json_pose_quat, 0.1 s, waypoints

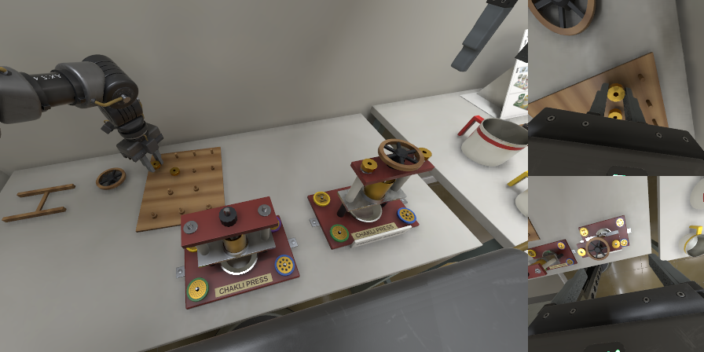R 358 -428 409, 0 0 -100, 0 -100 0, 110. L 648 209 36, 0 0 -100, 77 -64 0, 27. Base. Camera 125 -19 537, 61 -15 -78, -24 -97 0
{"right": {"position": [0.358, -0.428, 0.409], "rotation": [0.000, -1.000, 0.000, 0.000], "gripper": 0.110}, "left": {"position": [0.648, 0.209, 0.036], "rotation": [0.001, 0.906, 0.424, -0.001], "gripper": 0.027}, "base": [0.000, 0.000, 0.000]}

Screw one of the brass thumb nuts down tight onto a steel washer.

{"left": {"position": [0.642, 0.207, 0.073], "rotation": [0.001, 0.908, 0.419, 0.000], "gripper": 0.021}}
